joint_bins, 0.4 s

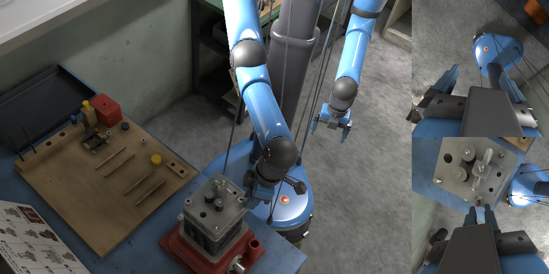R joints -31 49 47 -12 -99 105, 619 52 1063, 4 -21 -98, -97 -24 1, 21. L joints 1 -44 123 0 -79 -1, 160 217 892, 0 0 -100, 0 -100 0, 94. Torso joints 836. Base. Camera 1204 125 2040, -59 -21 -78, -35 94 2

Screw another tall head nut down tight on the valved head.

144 112 161 141 118 112 58 119 127 129 127 128 137 255 128 128 129 128
